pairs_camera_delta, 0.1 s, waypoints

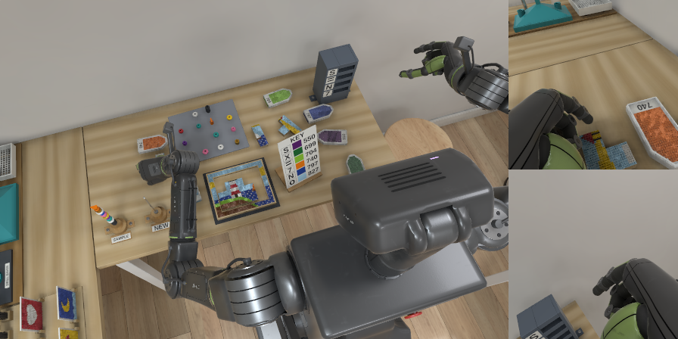R 386 -263 898, -61 -9 79, 55 -76 34, 47, tips 15 4 124, 15 89 126, 6 44 74, -10 40 66, -21 39 59. L -306 -17 1152, -9 -6 99, 96 -26 7, 51, tips 15 -2 124, 15 -92 125, 6 -43 75, -10 -40 66, -21 -39 60. Base. Camera 1044, -4 -43 -90

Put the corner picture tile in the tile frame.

R: position x=+0 y=+1 z=-1 grip=+1 thumb thumb_x=+0 thumb_y=+0 thumb_z=+0 index index_x=+0 index_y=+1 index_z=+0 middle middle_x=+0 middle_y=+0 middle_z=-1 little little_x=+0 little_y=+0 little_z=+0 | L: position x=+0 y=+2 z=+4 rotation rx=+0.1 ry=+0.3 rz=+0.8 grip=-1 thumb thumb_x=+0 thumb_y=+0 thumb_z=+0 index index_x=+0 index_y=+0 index_z=+0 middle middle_x=+0 middle_y=+0 middle_z=-1 ring ring_x=+0 ring_y=+0 ring_z=-1 little little_x=+0 little_y=+0 little_z=+0 | base forward=+0 left=+0 turn_left=+0.0
